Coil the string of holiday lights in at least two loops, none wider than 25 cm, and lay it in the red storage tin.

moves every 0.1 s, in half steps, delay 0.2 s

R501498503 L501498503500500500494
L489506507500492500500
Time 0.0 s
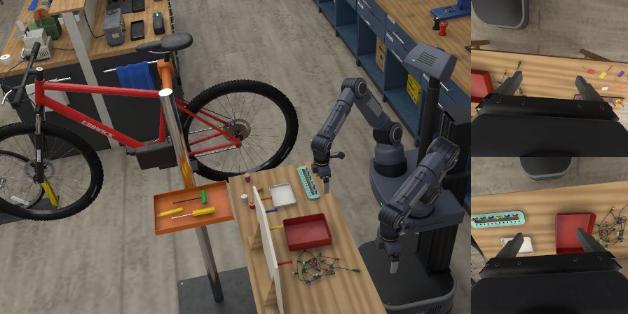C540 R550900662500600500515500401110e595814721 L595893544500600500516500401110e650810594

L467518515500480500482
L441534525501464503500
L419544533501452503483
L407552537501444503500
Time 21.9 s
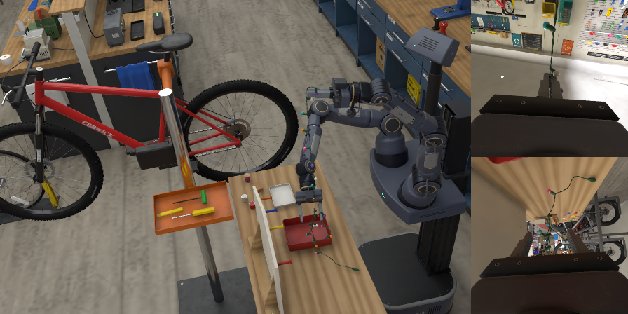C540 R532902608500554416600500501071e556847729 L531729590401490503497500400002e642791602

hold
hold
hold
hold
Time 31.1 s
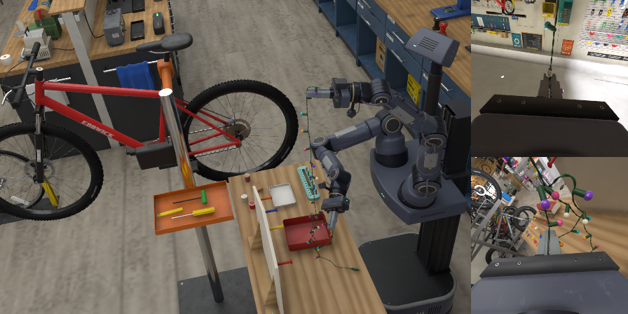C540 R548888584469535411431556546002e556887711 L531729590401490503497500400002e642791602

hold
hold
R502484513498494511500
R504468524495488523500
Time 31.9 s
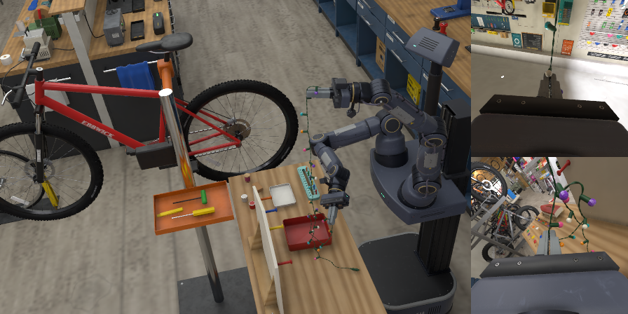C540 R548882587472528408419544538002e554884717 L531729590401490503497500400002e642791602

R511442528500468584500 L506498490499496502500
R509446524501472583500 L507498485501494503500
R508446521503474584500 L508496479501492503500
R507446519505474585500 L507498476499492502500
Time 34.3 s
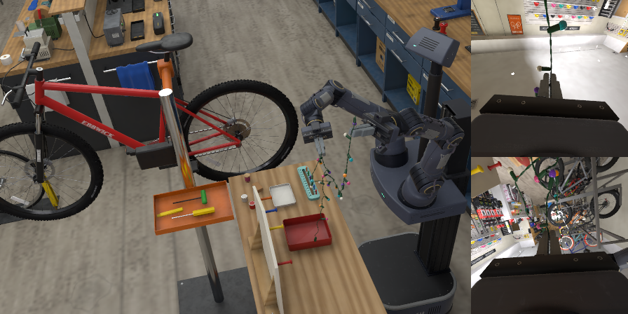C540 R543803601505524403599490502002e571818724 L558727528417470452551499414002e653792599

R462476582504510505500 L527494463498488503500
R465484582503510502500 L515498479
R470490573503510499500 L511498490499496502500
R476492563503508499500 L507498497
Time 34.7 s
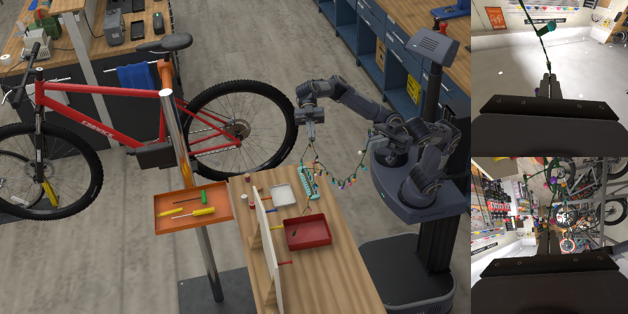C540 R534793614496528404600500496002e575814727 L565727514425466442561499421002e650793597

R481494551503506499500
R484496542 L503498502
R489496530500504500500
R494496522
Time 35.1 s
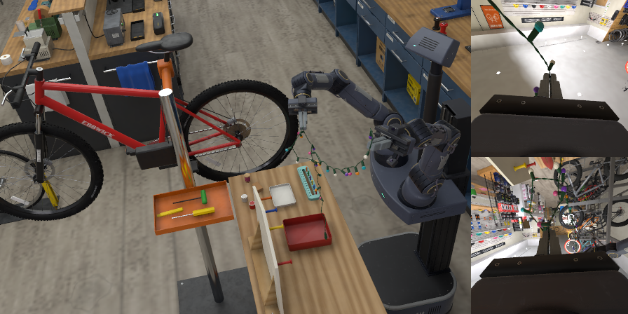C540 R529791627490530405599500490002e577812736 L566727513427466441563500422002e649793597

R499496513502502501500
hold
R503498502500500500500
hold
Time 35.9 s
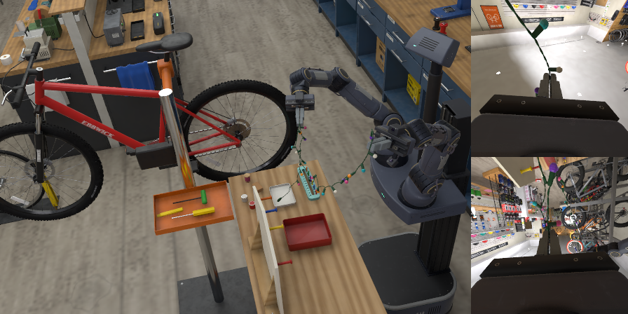C540 R526791631488531406599500488002e578812738 L566727512427466441563500422002e649793596

hold
L504496505
hold
hold
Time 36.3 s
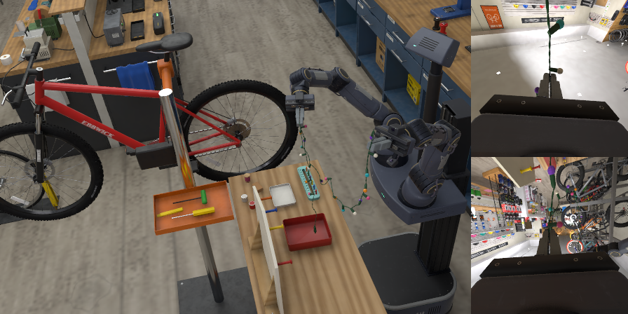C540 R527791631488531406599500488002e578812738 L566727513427466441563500422002e650793597

hold
hold
hold
hold
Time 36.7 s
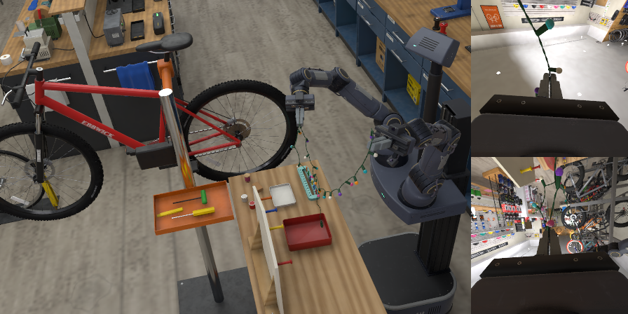C540 R527791631488531406599500488002e578812738 L566727513427466441563500422002e649793597

hold
hold
hold
hold
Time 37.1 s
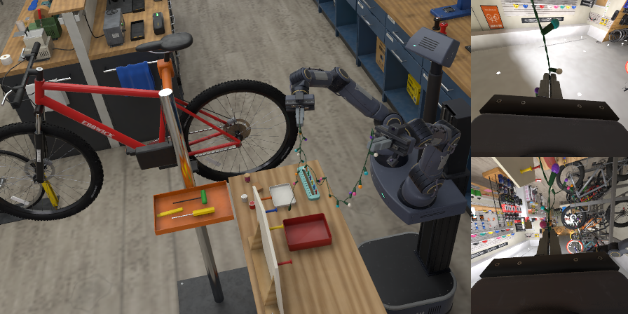C540 R527791631488531406599500488002e578812738 L566727513427466441563500422002e649793597

hold
hold
hold
hold
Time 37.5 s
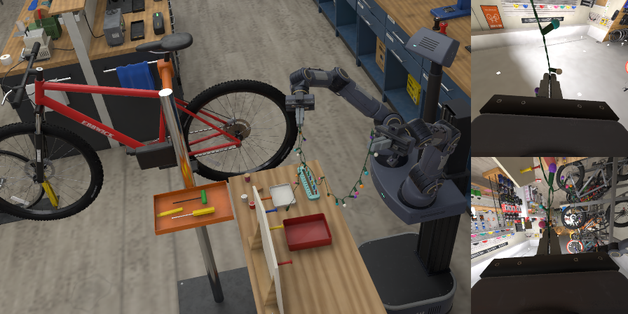C540 R527791631488531406599500488002e578812738 L566727513427466441563500422002e649793597

hold
hold
hold
hold
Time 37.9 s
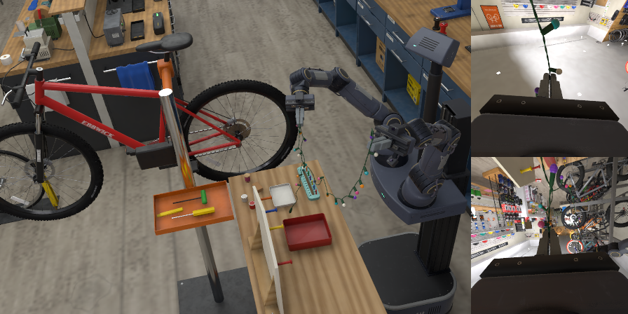C540 R527791631488531406599500488002e578812738 L566727513427466441563500422002e649793597

hold
hold
hold
hold
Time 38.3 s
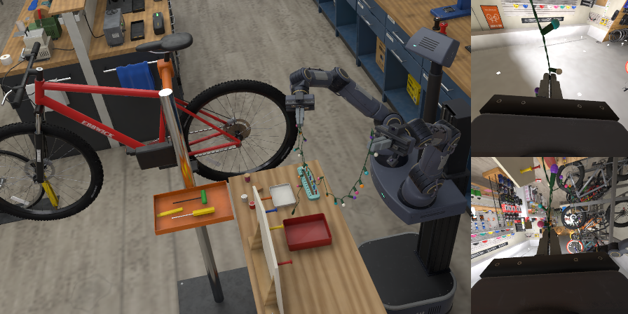C540 R527791631488531406599500488002e578812738 L566727513427466441563500422002e649793597

hold
hold
hold
hold
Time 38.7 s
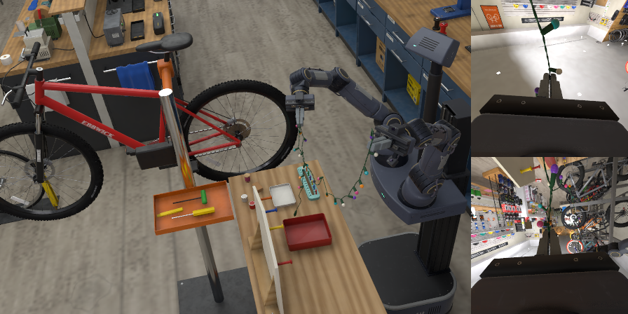C540 R527791631488531406599500488002e578812738 L566727513427466441563500422002e649793597

hold
hold
hold
hold
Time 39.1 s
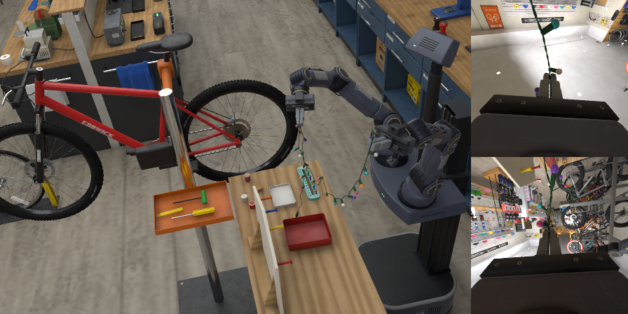C540 R527791631488531406599500488002e578812738 L566727513427466441563500422002e649793597

hold
hold
hold
hold
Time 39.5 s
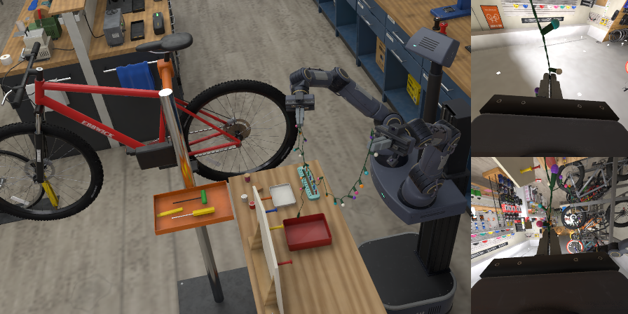C540 R527791631488531406599500488002e578812738 L566727513427466441563500422002e649793597

hold
hold
hold
hold
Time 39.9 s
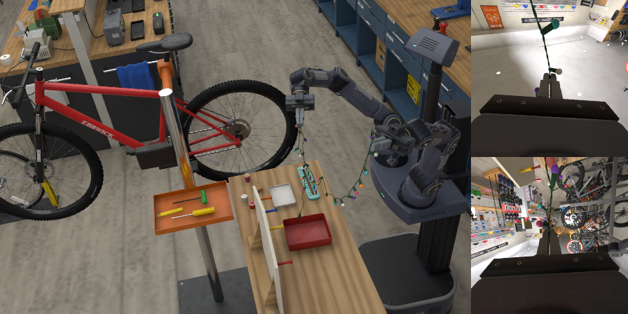C540 R527791631488531406599500488002e578812738 L566727513427466441563500422002e649793597

hold
hold
hold
hold
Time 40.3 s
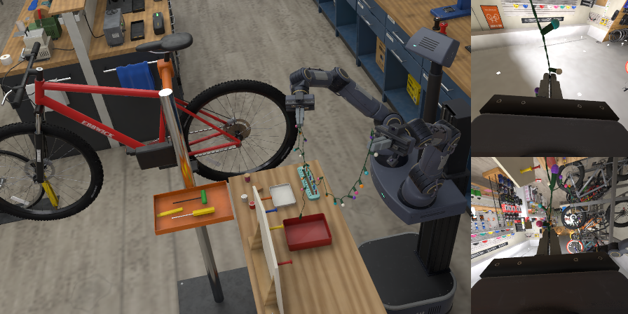C540 R527791631488531406599500488002e578812738 L566727513427466441563500422002e649793597

hold
hold
hold
hold
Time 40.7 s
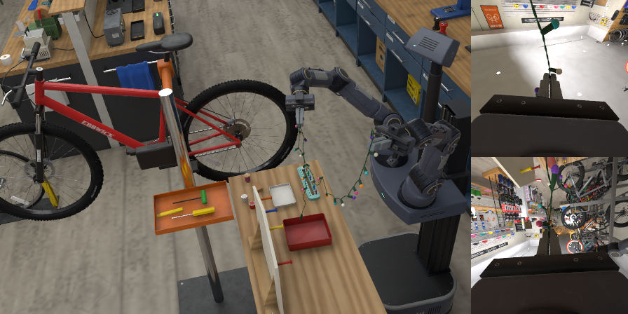C540 R527791631488531406599500488002e578812738 L566727513427466441563500422002e649793597

hold
hold
hold
hold
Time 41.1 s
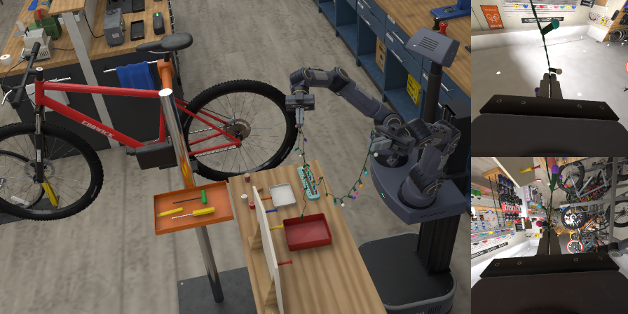C540 R527791631488531406599500488002e578812738 L566727513427466441563500422002e649793597

hold
hold
hold
hold
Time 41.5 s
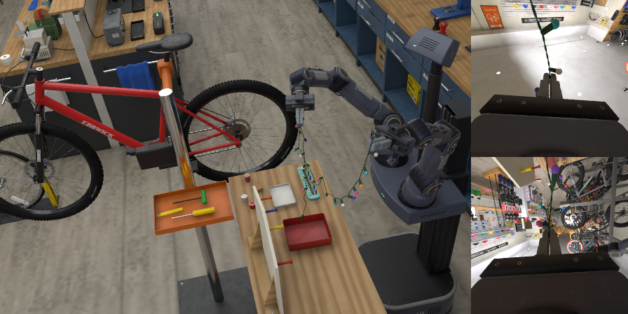C540 R527791631488531406599500488002e578812738 L566727513427466441563500422002e649793597

hold
hold
hold
hold
hold
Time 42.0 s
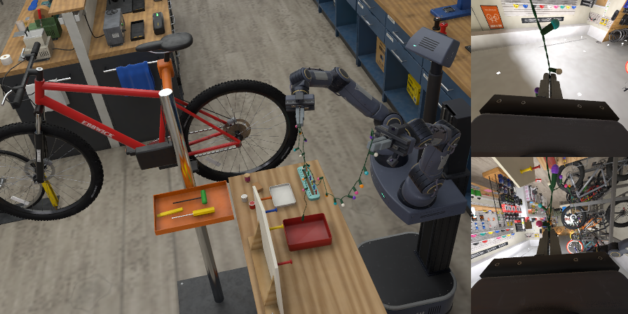C540 R527791631488531406599500488002e578812738 L566727513427466441563500422002e649793597

hold
hold
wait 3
R503510502
R505524503503500499500
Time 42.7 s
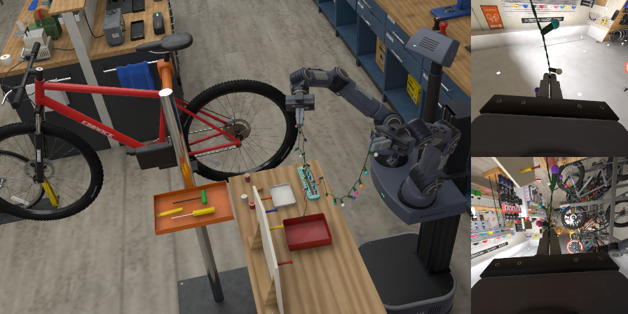C540 R527791631488531406599500488002e578812738 L566727513427466441563500422002e649793597

R511538502505500499500 L502498504500502500500
R518550501507500500500e499504525
R527562498507502500500e504504533 L503498502499502502500
R534568497507502500500 L502498504499502502500
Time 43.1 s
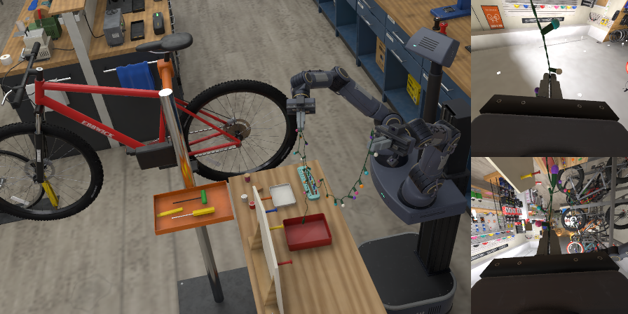C540 R528797631488533406599499488002e578812740 L566727513426466442562500422002e649793597

R536566498510500499500
R532564498510500499500 L504496505500502500500
R523558500507500500500
R518556501507500500500 L503498502500502500500
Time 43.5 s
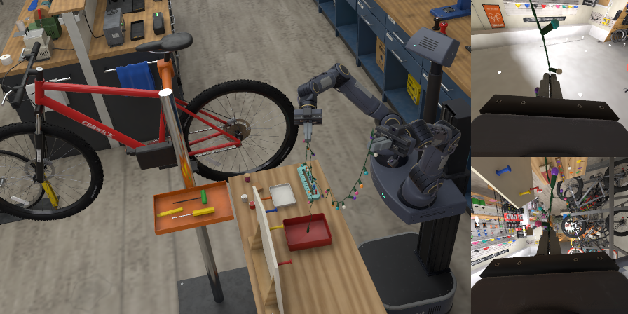C540 R534811630488539409599500487002e580812747 L566727513426465443561500421002e650793596

R511550509505500499500 L501496503499502502500
R507548519505500499500 L503492502
R505544526505500499500 L502488504500502500500
R504542533507500500500 L504488505
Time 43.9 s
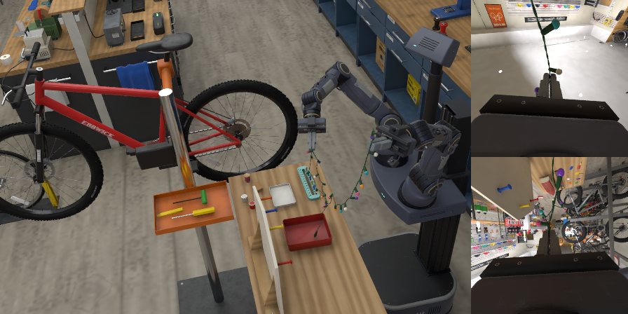C540 R537823630488543411599500486002e581812750 L566727513425465444560500420002e649793596

R499542537507500500500 L502488504500502500500
R491542539505500499500 L503488502
R477542538505500499500 L503488502
R464544532505502499500 L502488504499502502500
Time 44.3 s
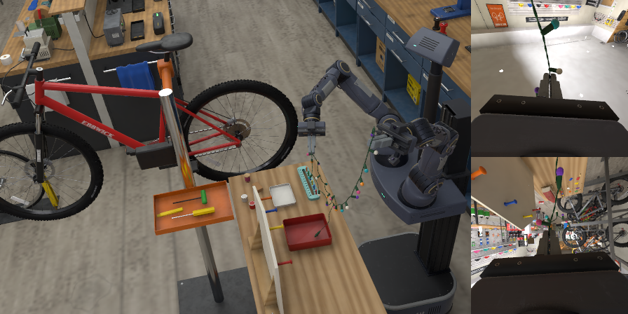C540 R537832637488547413599500486002e583813755 L566724513424465445559500419002e647793595

R453544523505502499500 L502488504
R443546517507500500500 L503488502
R438548507507500500500 L503486502500502500500
R438548495504502500500 L502488501
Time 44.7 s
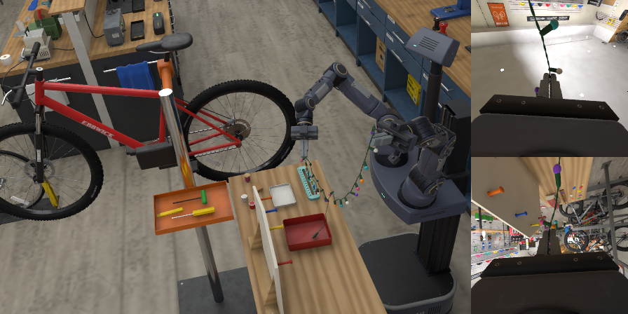C540 R528842643488551415599499485002e580817758 L566722513424464446558500419002e645794594

R440550483506502501500 L503486502
R444552473507502500500 L504484505499502502500
R455552463507502500500 L502486513
R466554456507502500500 L501486522
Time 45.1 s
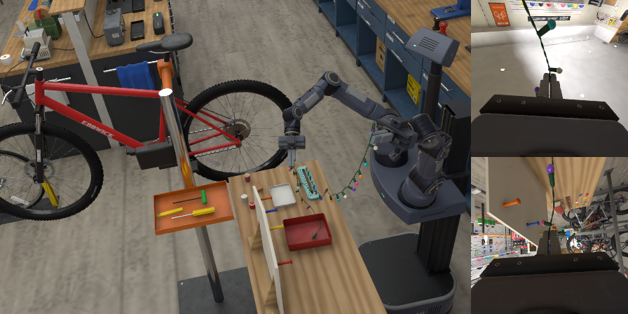C540 R514853640488555417599500485002e571824752 L566720513423465446557500418002e641796592

R481558451507502500500 L500484535500502500500
R493556449507502500500e474530449 L498484541
R503548457e481522458 L497486540500502500500
R507534469504500500500e490514470 L496490533
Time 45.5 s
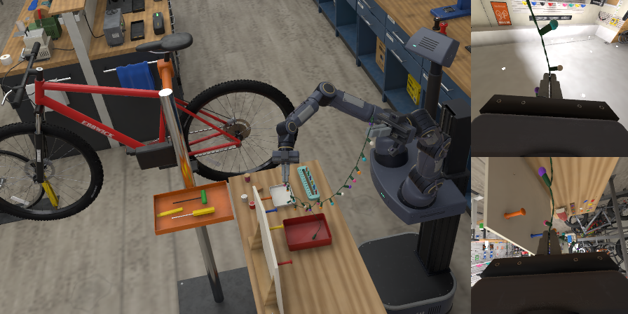C540 R508865630488560421599500484002e564830740 L565717518423464447556500417002e641795593

R505518484e494508482 L500492519499502502500
Re498504492
R501500503 L502498504
R502498504
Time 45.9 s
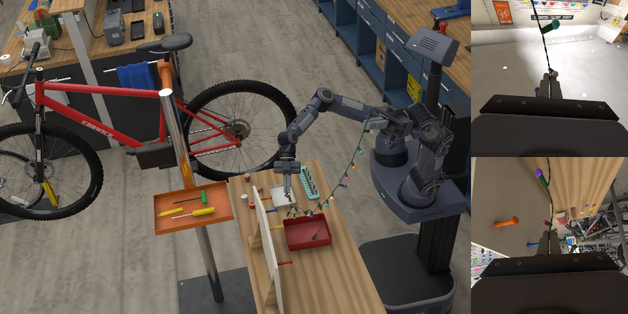C540 R508872624488562422599500484002e561834733 L565716522422464448555500417002e643793596

hold
hold
hold
hold
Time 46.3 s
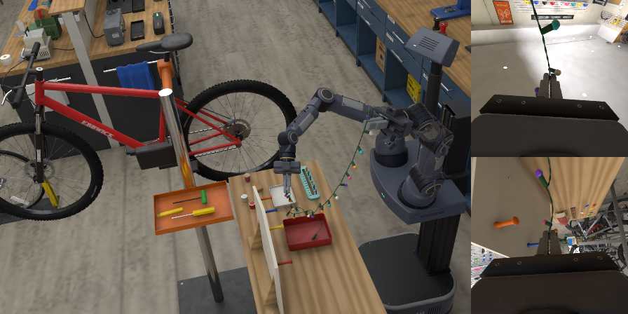C540 R508872624488562422599500484002e562834733 L564716523422464448555500417002e643793596

hold
hold
hold
hold
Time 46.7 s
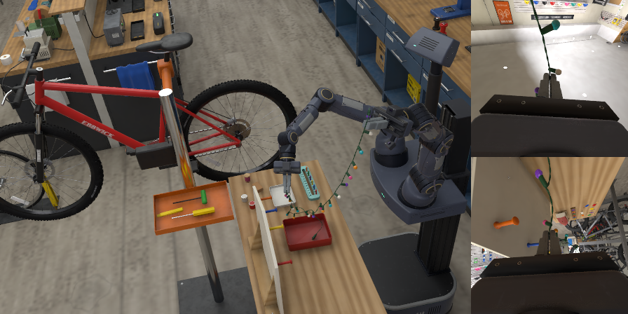C540 R508872624488562422599500484002e562834733 L564716523422464448555500417002e643793596

hold
hold
hold
hold
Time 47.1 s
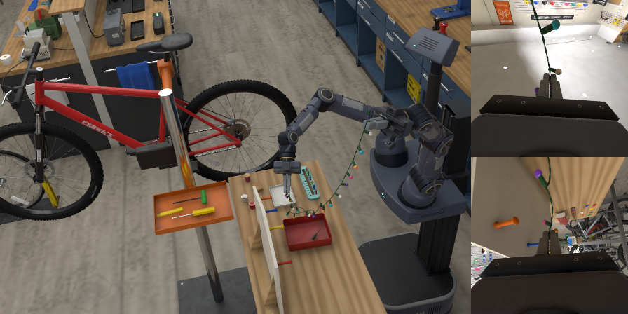C540 R508872624488562422599500484002e562834733 L564716523422464448555500417002e643793596

hold
hold
hold
R504486500
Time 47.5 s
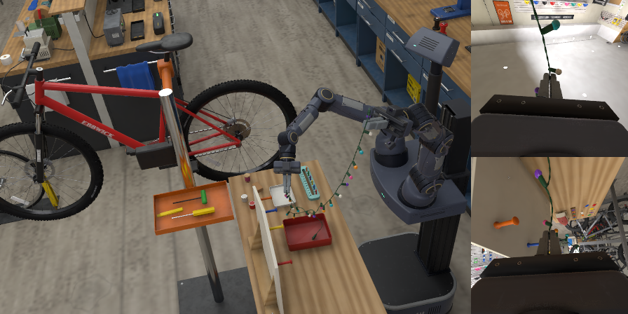C540 R508872624488562422599500484002e562834733 L564716523422464448555500417002e643793596

R505470499
R509454496
R514446492
R520450482
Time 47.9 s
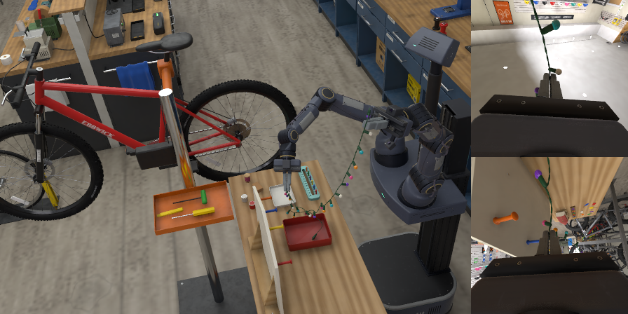C540 R508868624488562422599500484002e562832733 L564716523422464448555500417002e643793596

R525460471
R525470466
R523478470
R518484478
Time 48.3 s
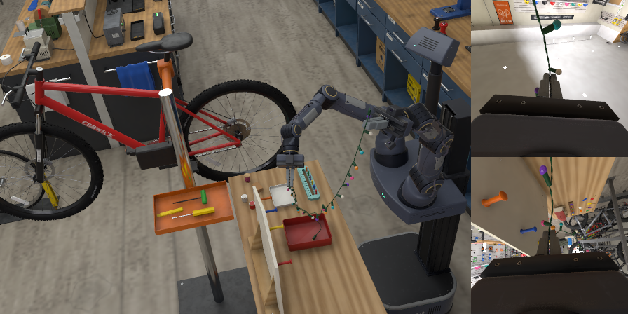C540 R513859619488562422599500484002e565828729 L565716523422464448555500417002e643793596

R514490485
R507494492
hold
hold
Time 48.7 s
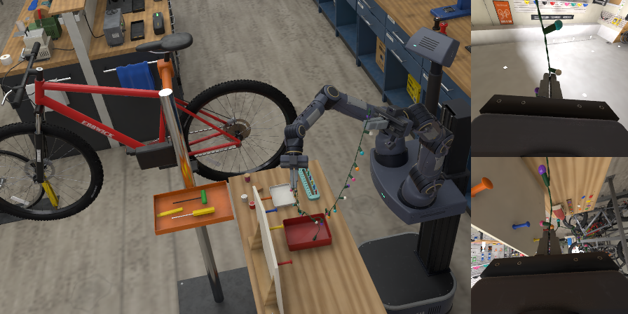C540 R516856614488562422599500484002e566826725 L564716522422464448555500417002e643793596

hold
hold
hold
hold
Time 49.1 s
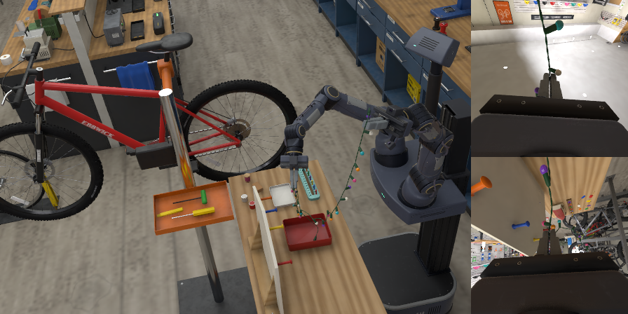C540 R516856614488562422599500484002e566826725 L564716523422464448555500417002e643793596

hold
hold
hold
hold
